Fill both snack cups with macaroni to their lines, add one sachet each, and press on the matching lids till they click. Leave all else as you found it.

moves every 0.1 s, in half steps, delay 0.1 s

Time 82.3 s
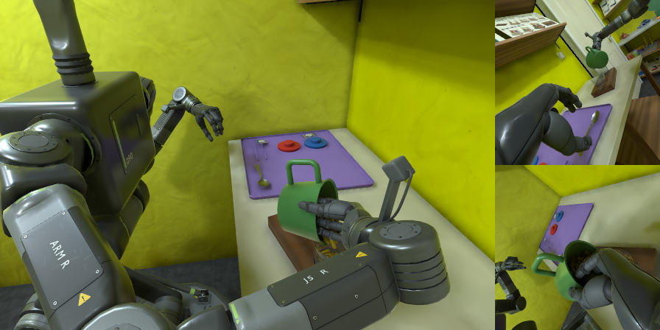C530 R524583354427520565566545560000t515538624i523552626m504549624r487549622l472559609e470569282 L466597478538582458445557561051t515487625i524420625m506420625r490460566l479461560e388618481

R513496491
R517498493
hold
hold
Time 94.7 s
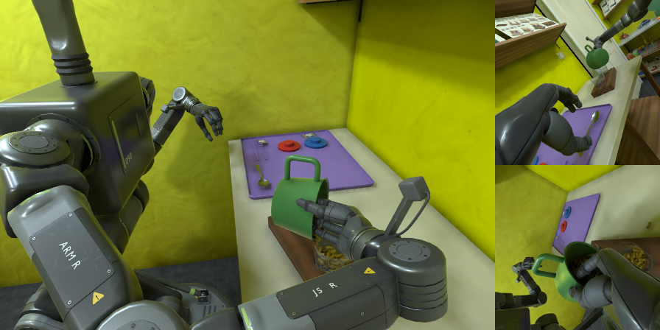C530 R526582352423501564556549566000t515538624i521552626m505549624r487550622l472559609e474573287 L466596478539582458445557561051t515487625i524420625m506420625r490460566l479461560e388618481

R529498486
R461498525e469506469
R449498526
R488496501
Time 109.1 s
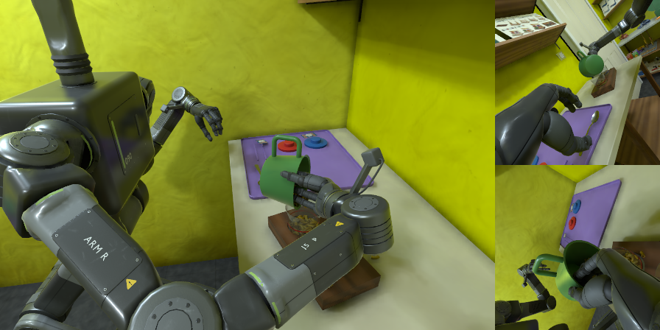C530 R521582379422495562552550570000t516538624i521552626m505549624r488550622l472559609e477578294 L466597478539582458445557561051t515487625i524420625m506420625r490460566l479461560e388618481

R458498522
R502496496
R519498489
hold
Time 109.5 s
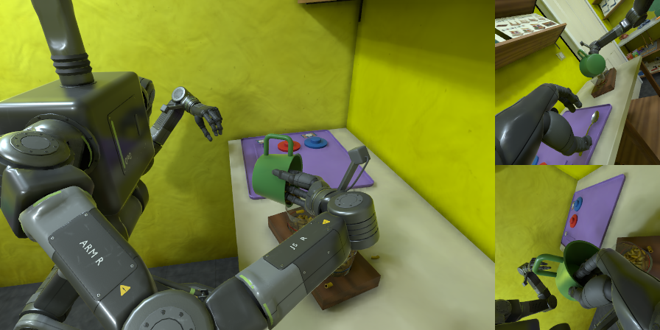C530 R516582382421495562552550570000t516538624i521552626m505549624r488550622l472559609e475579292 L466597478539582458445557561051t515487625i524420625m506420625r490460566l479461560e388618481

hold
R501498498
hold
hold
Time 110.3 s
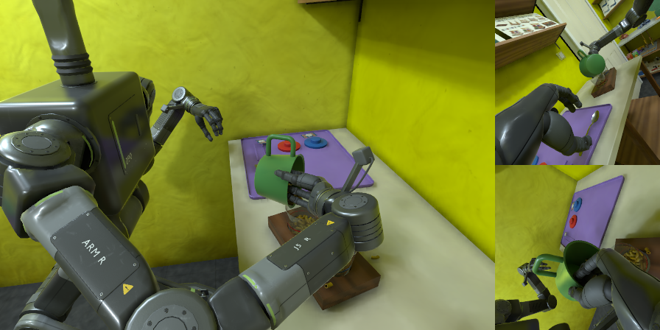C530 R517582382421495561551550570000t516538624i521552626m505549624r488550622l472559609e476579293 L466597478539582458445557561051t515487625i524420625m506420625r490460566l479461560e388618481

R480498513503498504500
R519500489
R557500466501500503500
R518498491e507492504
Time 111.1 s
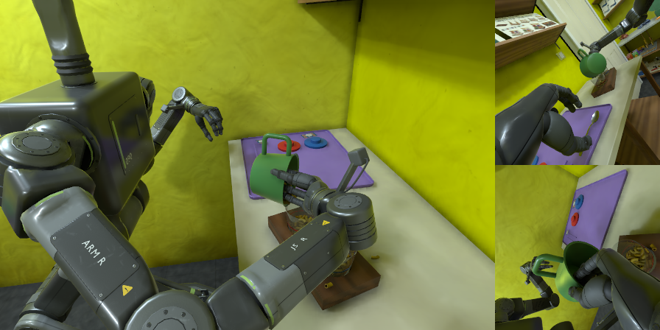C530 R515582383421493561550550571000t516538624i521552626m505549624r488550622l472559609e476579292 L466597478539582458445557561051t515487625i524420625m506420625r490460566l479461560e389618481

hold
hold
Ri499478489
hold
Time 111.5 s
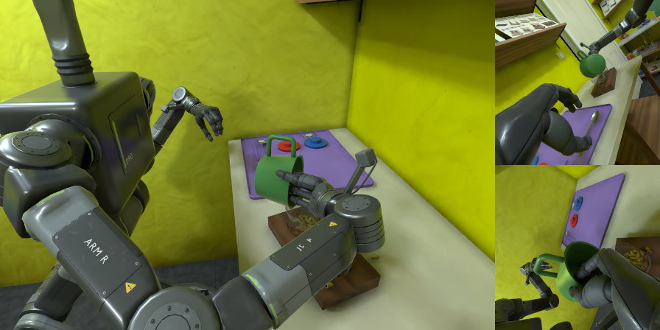C530 R517582382421493561550550571000t515539624i520553626m505549624r488550621l472559609e476579293 L466597478539582458445557561051t515487625i524420625m506420625r490460566l479461560e388618481

hold
hold
hold
hold
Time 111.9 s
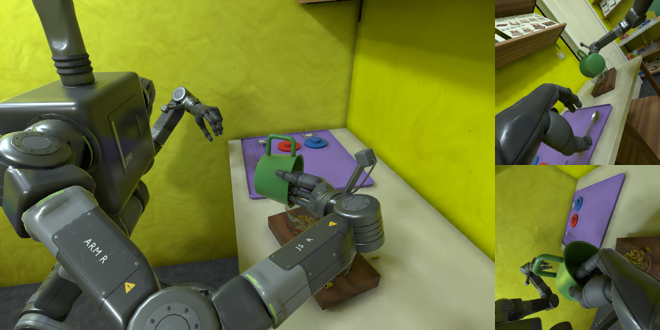C530 R517582382421493561550550571000t516538624i521552626m505549624r488550622l472559609e476579293 L466597478539582458445557561051t515487625i524420625m506420625r490460566l479461560e388618481

R488498507502502501500
R485498508503502504500
R523498485504502504500
R560498465503502504500
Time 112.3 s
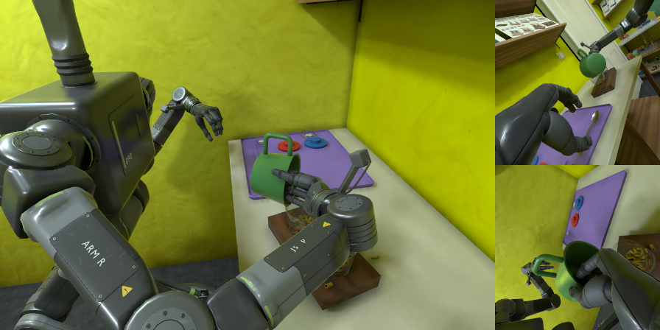C530 R515582382422491561549550571000t516538624i521552626m505549624r488550622l472559609e475580292 L466597478539582458445557561051t515487625i524420625m506420625r490460566l479461560e388618481

R519500489
R455500527
R458500522
R502496496502500501500
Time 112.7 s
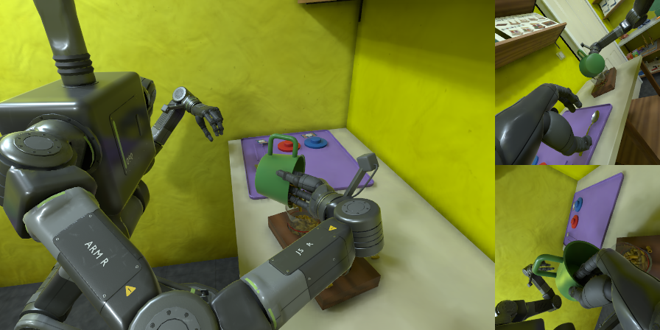C530 R516582382422489562549550571000t516538624i521552626m505549624r488550622l472559609e476580293 L466597478538582458445557561051t515487625i524420625m506420625r490460566l479461560e389618481

R520498487
hold
hold
R500498500
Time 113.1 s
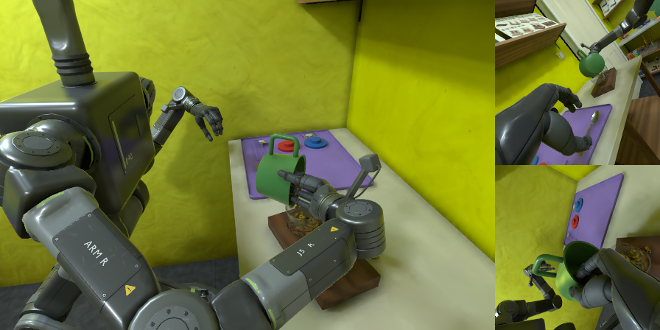C530 R518582381422489562549550571000t516538624i521552626m505549624r488550622l472559609e476580293 L466597478539582458445557561051t515487625i524420625m506420625r490460566l479461560e388618481

hold
hold
hold
hold
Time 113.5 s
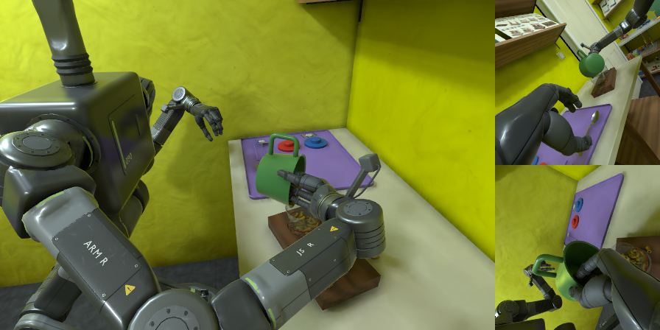C530 R518582381422489562549550571000t516538624i521552626m505549624r488550622l472559609e476580293 L466597478539582458445557561051t515487625i524420625m506420625r490460566l479461560e388618481

hold
hold
hold
R496498503498500495500 L507502508501494503500t500498500i500502500m500502500
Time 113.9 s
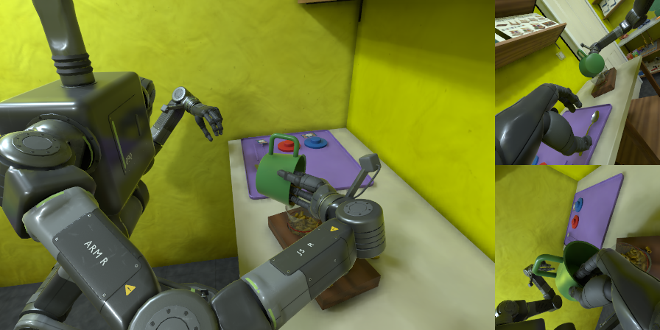C530 R518582381422489562549550571000t516538624i521552626m505549624r488550622l472559609e476580293 L466597478539582458445557561051t515487625i524420625m506420625r490460566l479461560e388618481

R491498505494500490500 L518506518501488507500t500494500i500505500m500505500
R485498508489500481500e499478484 L529510532501480512500
R481498511486500475500e496472480 L539512544504472515500t500495500i500505500m500505500
R476494513484500470500e496474480 L545514549505468516500t500496500i500505500m500505500
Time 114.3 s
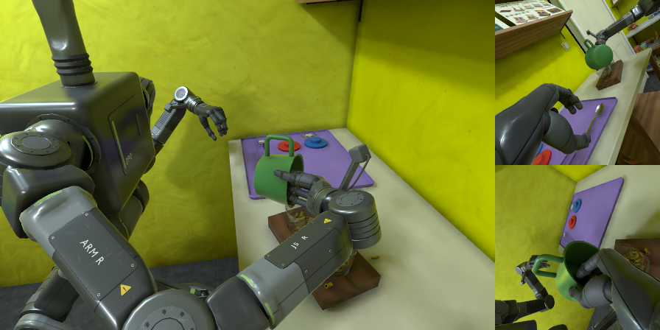C530 R516582382422500562554549568000t516538624i521552626m505549624r488550622l472559609e476578292 L470599483537585462435553555042t515482625i524424625m506425625r490460566l479461560e389618483

R475496514482500469500 L549516551507466517500t500496500i500505500
R477496515480500468500 L549518551506466519500t500496499i500502499l500500499
R481496520482498469500 L548516553505466518500t501486497i499507499m500506498r500499498l500500498
R499498538485496468500 L548516553505464518500t500498500i500501500m500501500r500499500l500500499
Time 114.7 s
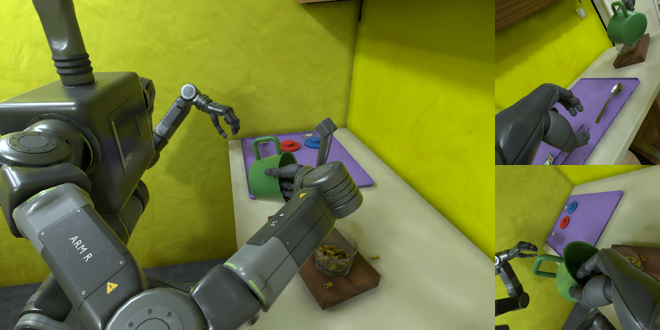C530 R511583386425526560565544562000t516538624i521552626m505549624r488550622l472559609e475573288 L480603495533591474417541539033t515477624i524429625m506429625r490460566l479461560e392616489

R518498558486496466500 L549516551506464519500t500492499i500505500m500504499r500500499l500500499
R531498569485496468500 L550516552507466517500t499506501i501497501m500497501r500500501l500500501
R535498573485496468500 L549516553507466517500
R536500571486494466500 L548516553505466518500r500500501e540490528
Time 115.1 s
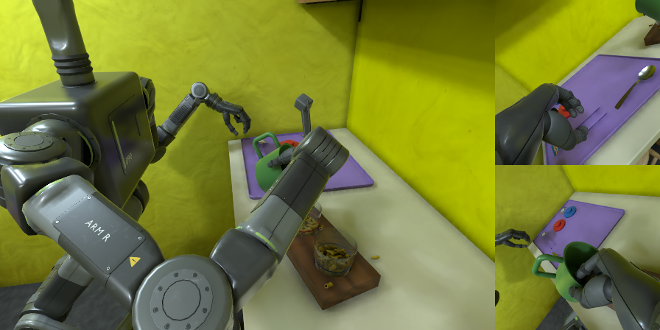C530 R515584398432550553572534560000t516538624i521552626m505549624r488550622l472559609e482568294 L490607507526595485406528517026t515472624i524432625m506431625r490460565l478461559e397613496

R534502570486494466500 L549516551505464518500i500499500
R534504570486494466500t502529486i498479490l501500500 L551516550507464517500
R533508572486496466500 L550516552507466517500
R533512572487496467500 L549516551506466519500
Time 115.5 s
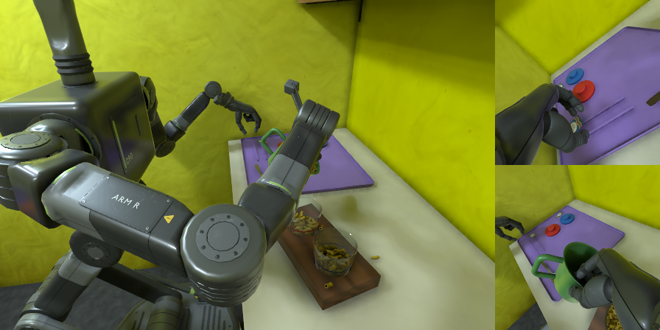C530 R523586413444571544576523561000t516538624i521552626m505549624r488551622l473559609e491563308 L500611519515599493401515494032t515476624i524430626m506429625r490460566l478461559e406611503

R532514571487494467500 L547518550506466519500
R532518571486494464500 L546524547505468516500
R532522571486496464500 L540532542505472513500
R532528571486496466500 L525540526505482509500
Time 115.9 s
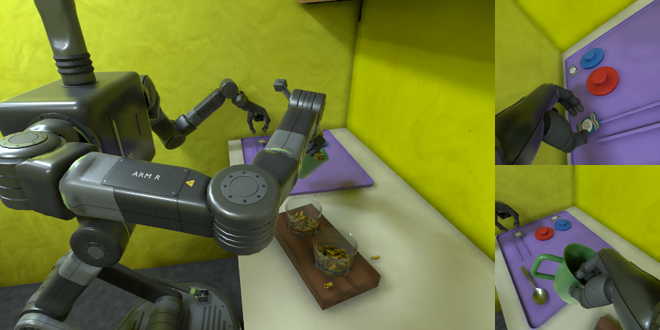C530 R530590429462586534577510563000t516539624i521553626m505550624r488551622l473560609e497559324 L509616530503600498404502471032t515476624i524430626m506429625r490460566l478461559e417606509

R530530570486496466500 L509538509503492504500
R530532570486494466500 L500524500
R530532570487494467500
R527536562488496470500
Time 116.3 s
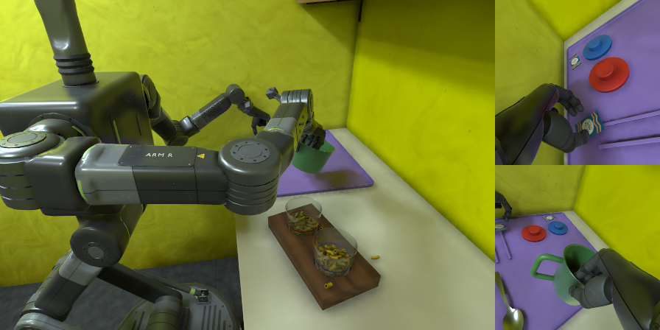C530 R538598444483596523575498566000t516539624i521553626m505550624r488551622l473560609e499556341 L511623533500600500406500465032t515476624i524430626m506429625r490460566l478461559e419606509

R523538554491496473500
R514542531495498482500
R506548514498500490500
R502546501
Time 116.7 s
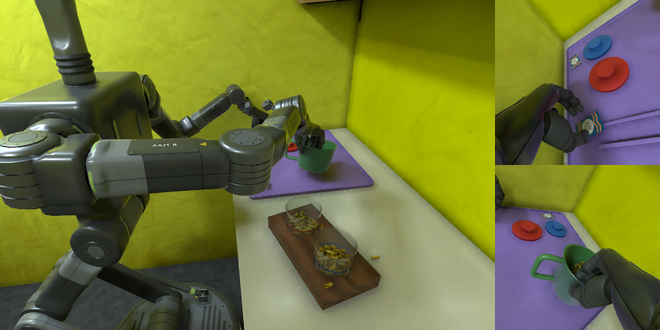C530 R543607454497599516573491568000t516539624i521553626m505550624r488551622l473560609e497557355 L511623533500600500406500465032t515476624i524430626m506429625r490460566l478461559e419606508

R498536499
R497520496
R496506498 L498498499
hold
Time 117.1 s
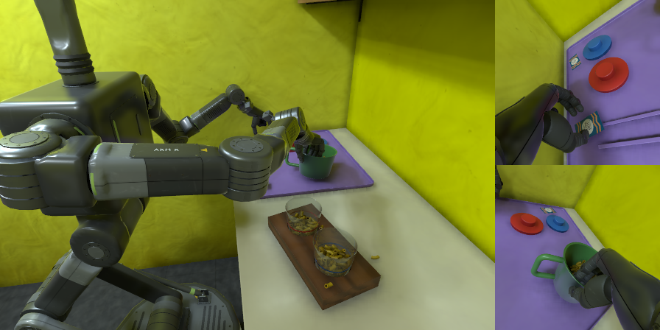C530 R543613454499599517573490568000t516539624i521553626m505550624r488551622l473560609e496562356 L511623533500600500406500465032t515476624i524430626m506429625r490460566l478461559e419606508

Rm500495497
hold
hold
hold
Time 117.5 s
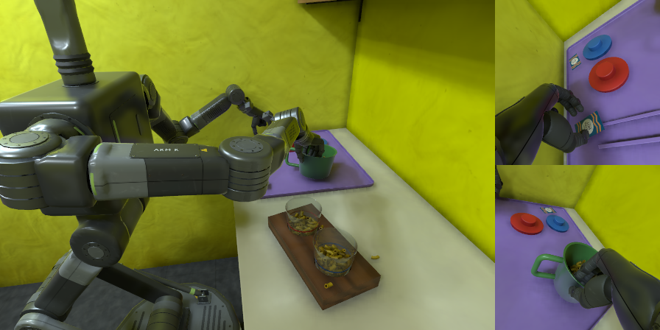C530 R543613454499599517573490568000t516539624i521553626m505550624r488551622l473560609e496562356 L511623533500600500406500465032t515476624i524430626m506429625r490460566l478461559e419606508

R497496496 L497494496
hold
L498496499
hold
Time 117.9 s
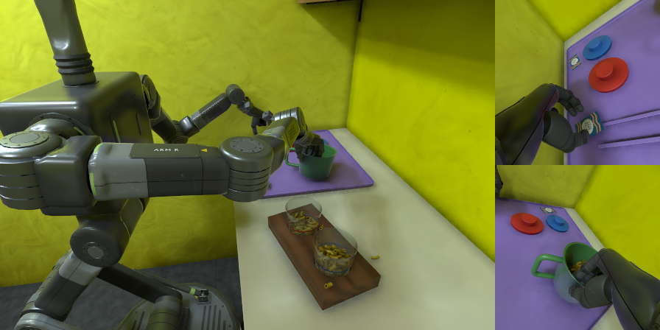C530 R543613454499599517573490568000t516539624i521553626m505550624r488551622l473560609e497562356 L511623532500600500406500465032t515476624i524430626m506429625r490460566l478461559e419606508

hold
R497500496
R497504496
R498506499
R498506499
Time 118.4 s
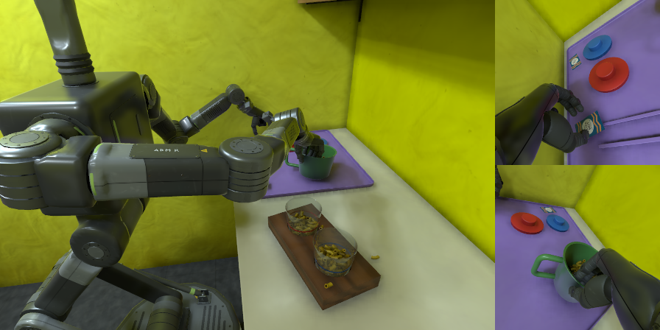C530 R543614454499599517573490568000t516539624i521552626m505550624r488551622l473560609e497562355 L511623533500600500406500465032t515476624i524430626m506429625r490460566l478461559e419606508

R498508499
R499508497
R499506497
R496506498
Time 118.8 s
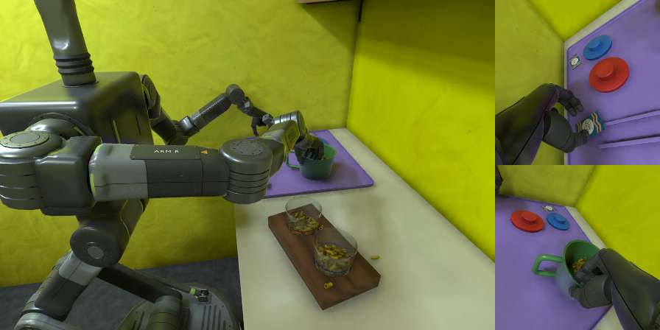C530 R543616454499599517573490568000t516539624i521552626m505550624r488551622l473559609e496563356 L511623533500600500406500465032t515476624i524430626m506429625r490460566l478461559e419606508

R498508499
R499498497
hold
R498498499
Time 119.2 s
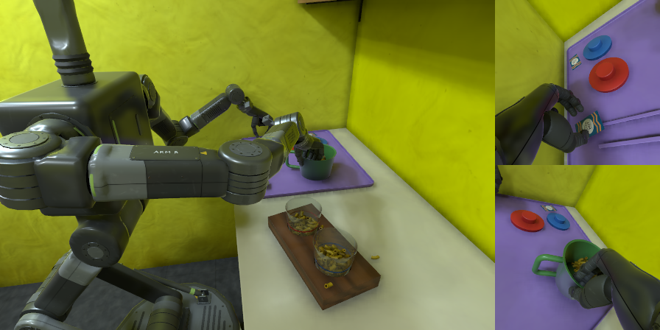C530 R543616454499599517573489568000t516538624i521552626m505550624r488551622l473559609e496563356 L511623532500600500406500465032t515476624i524430626m506429625r490460566l478461559e419606508

hold
hold
hold
hold
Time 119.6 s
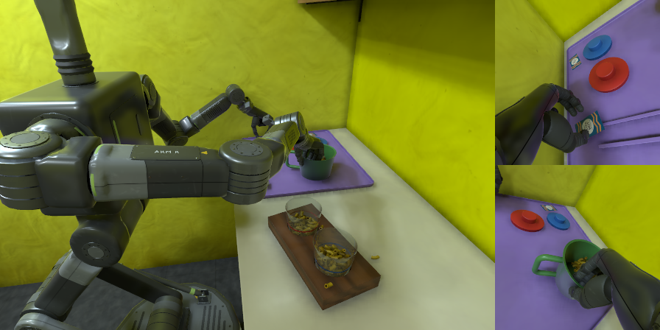C530 R543616454499599517573490567000t516538624i521552626m505550624r488551622l473559609e496563356 L511623533500600500406500465032t515476624i524430626m506429625r490460566l478461559e419606508

Rt501525489i498482492m500496498
Rt500512496i499492497m500498499r500499499
Rt500499500i499500500m500501500r500501500
Ri499501500r500501500l500501500
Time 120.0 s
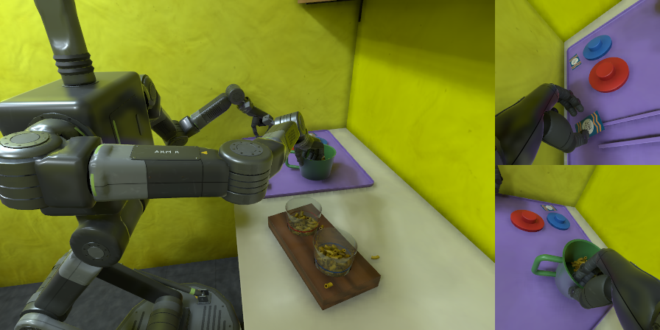C530 R543616454499599517573490567000t516538624i522552626m505550624r488551622l473559609e496563356 L511623533500600500406500465032t515476624i524430626m506429625r490460566l478461559e419606508

Rt500499500i500502500m500502500r500502500l500502500
Rt500499500i500503500m500502500r500503500l500503500
Rt500497500i500504500m500504500r500504500l500505500
Rt499491499i500512499m500511500r500507499l500509500
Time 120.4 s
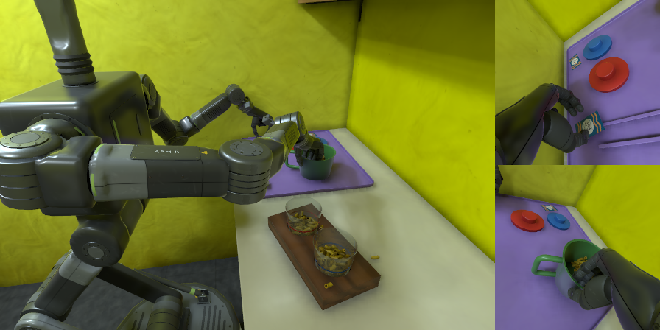C530 R543616454498599517573490568002t516535625i521554626m505552624r488553622l474561609e496563356 L511623533500600500406500465032t515476624i524430626m506429625r490460566l478461559e419606508

Rt499487500i500515500m500515501r500512500l500512501
Rt500485500i500517499m500519501r500516500l500515501
Rt500491500i500511500l499511500
Rr500509500l499505500
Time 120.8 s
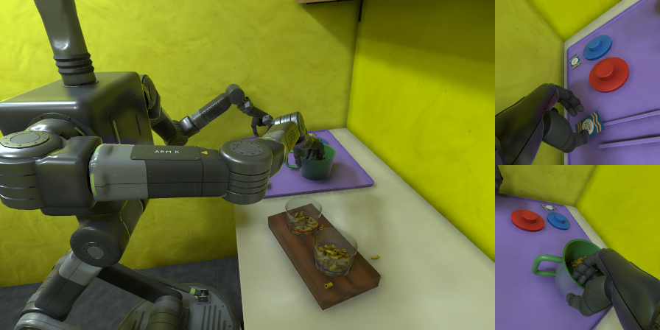C530 R543616454498599517573490568033t515522624i521571625m505570625r488568622l473577610e496563356 L511623533500600500406500465032t515476624i524430626m506429625r490460566l478461559e419606508

Rl499500500
Rl500497500
hold
R497484496
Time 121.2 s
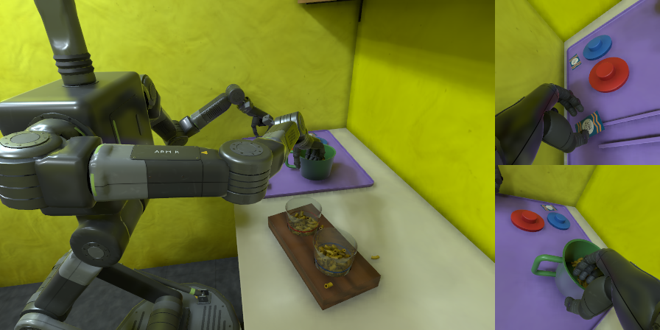C530 R543616454498599517573490568040t515519624i521575625m505574625r488574622l473577609e496563356 L511623533500600500406500465032t515476624i524430626m506429625r490460566l478461559e419606508

R496466496
R496444496
R496432494
R493426488
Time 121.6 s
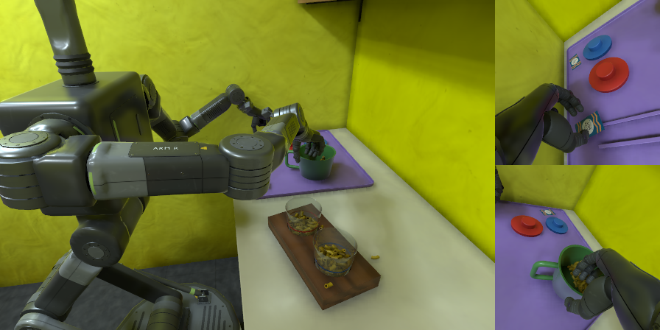C530 R542608453499599517573489568040t515519624i521575625m505574625r488574622l473577609e497560355 L511623533500600500406500465032t515476624i524430626m506429625r490460566l478461559e419606508

R490428479497502501500
R485442454497506501500
R480460423497510501500
R474476398497514501500
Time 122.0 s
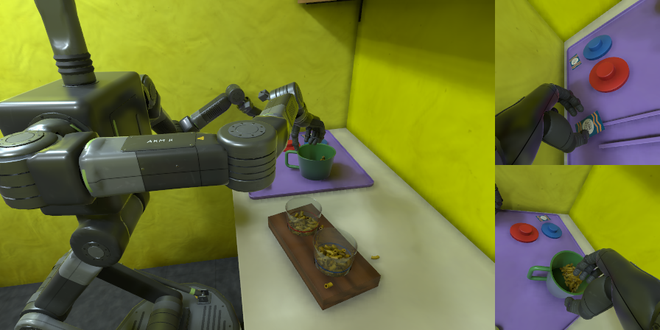C530 R540596447499599515575490565040t515519624i521575625m505574625r488574622l473577609e499552349 L511623533500600500406500465032t515476624i524430626m506429625r490460566l478461559e419606508

R472484390496516503500
R473488388496516503500
R472490390495516502500
R470492389495516502500
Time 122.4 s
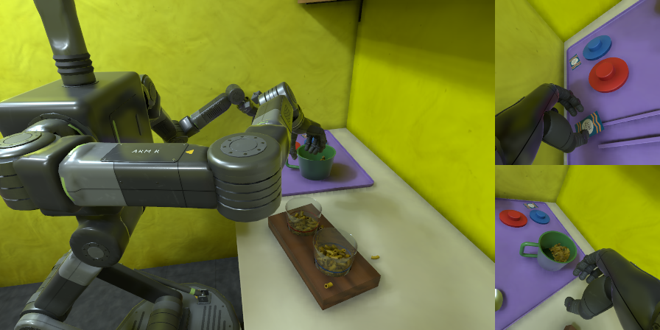C530 R535592424500599514582492556040t515519624i521575625m505574625r488574622l473577609e498548328 L511623532500600500406500465032t515476624i524430626m506429625r490460566l478461559e419606508

R472492390496516503500
R473490388496516503500
R472490390495516502500
R472490390495516502500
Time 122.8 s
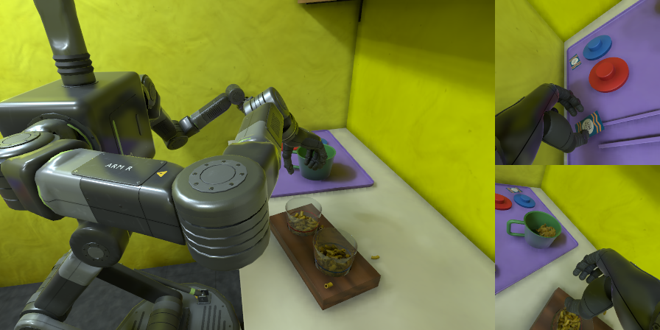C530 R530590401501599511588494546040t515519624i521575625m505574625r488574622l473577609e493546308 L511623532500600500406500465032t515476624i524430626m506429625r490460566l478461559e419606508

R472490390496516503500
R473490388496516503500
R473490388496516503500
R472490390495516502500
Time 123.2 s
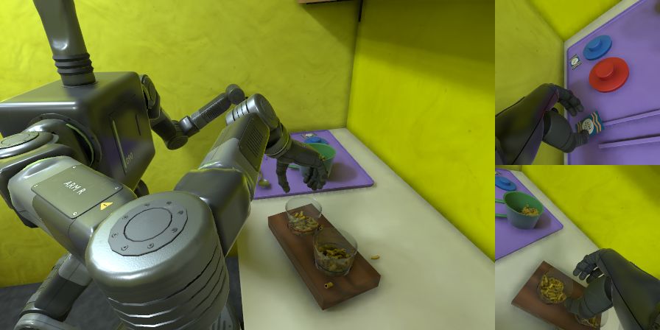C530 R525588378501600508593496536040t515519624i521575625m505574625r488574622l473577609e482545290 L511623533500600500406500465032t515476624i524430626m506429625r490460566l478461559e419606508

R472490390495516502500
R473490388496516503500
R473490391496516503500
R473490391496516503500
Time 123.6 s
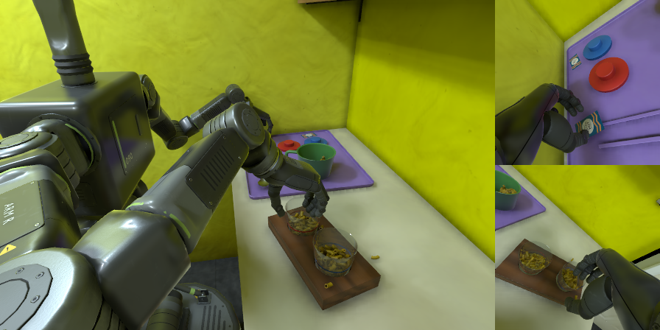C530 R519586354501600506597497524040t515519624i521575625m505574625r488574622l473577609e466544274 L511623533500600500406500465032t515476624i524430626m506429625r490460566l478461559e419606508

R473490391495516502500
R473490391495516502500
R473490391496516503500
R475490392496516503500
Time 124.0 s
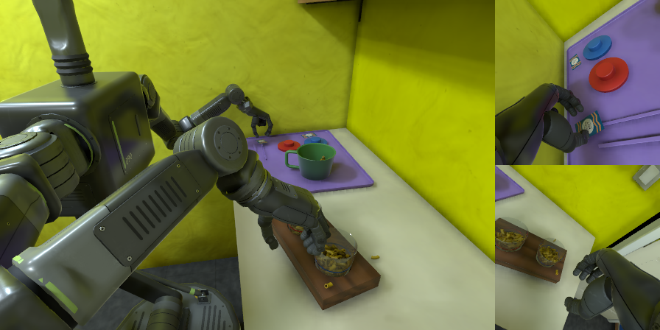C530 R514585331501600503599499513040t515519624i521575625m505574625r488574622l473577609e446545263 L511623532500600500406500465032t515476624i524430626m506429625r490460566l478461559e419606508

R477490397496516503500
R481492417496512503500
R487494440497510501500
R494496468
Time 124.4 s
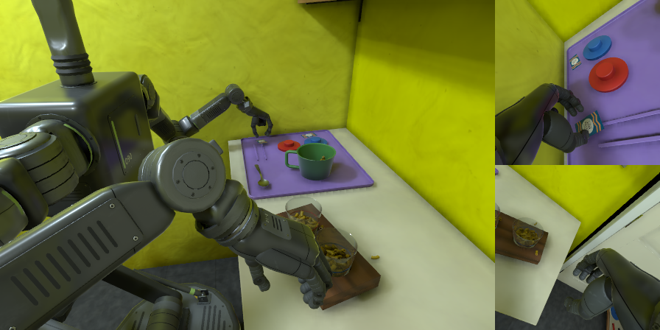C530 R509583310500600500600500502040t515519624i521575625m505574625r488574622l473577609e425546259 L511623532500600500406500465032t515476624i524430626m506429625r490460566l478461559e419606508

hold
R501500498
hold
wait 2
R502500501
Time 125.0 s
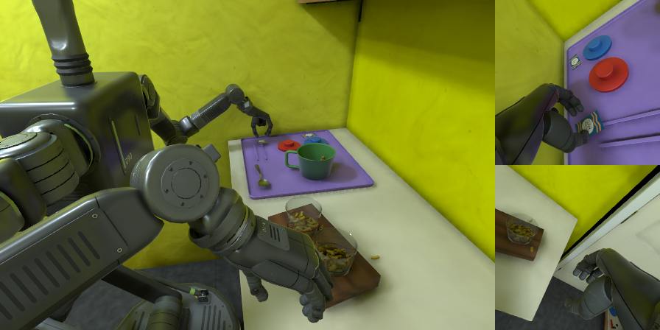C530 R508583309500600500600500501040t515519624i521575625m505574625r488574622l473577609e424546258 L511623532500600500406500465032t515476624i524430626m506429625r490460566l478461559e419606508

R504500502
R504500502
hold
hold
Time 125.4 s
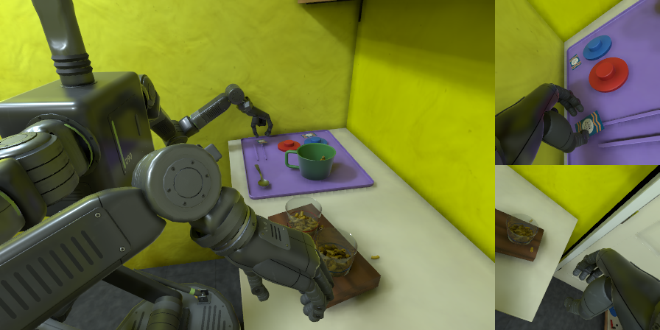C530 R509583309500600500600500501040t515519624i521575625m505574625r488574622l473577609e424546259 L511623532500600500406500465032t515476624i524430626m506429625r490460566l478461559e419606508

L500500500
L499504502
L499508502
L500510504
L500510504
L498510504
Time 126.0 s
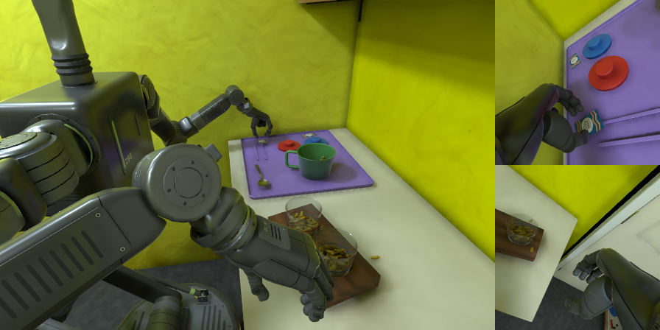C530 R509583309500600500600500501040t515519624i521575625m505574625r488574622l473577609e424546259 L511624533500600500406500465032t515476624i524430626m506429625r490460566l478461559e419607508

L499510502
L499510502
L500510500
L500510500
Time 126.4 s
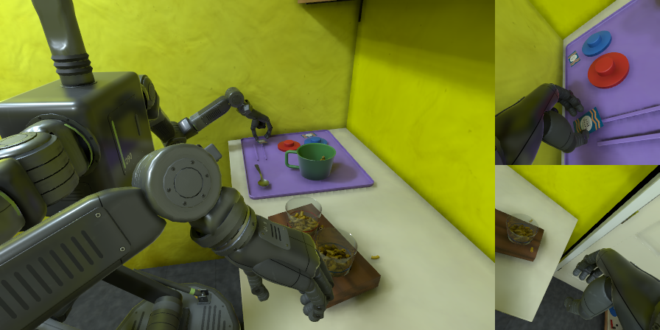C530 R509583309500600500600500501040t515519624i521575625m505574625r488574622l473577609e424546259 L511626533500600500406500465032t515476624i524430626m506429625r490460566l478461559e418607507

L500512500
L502512501
L502510501
L501508498
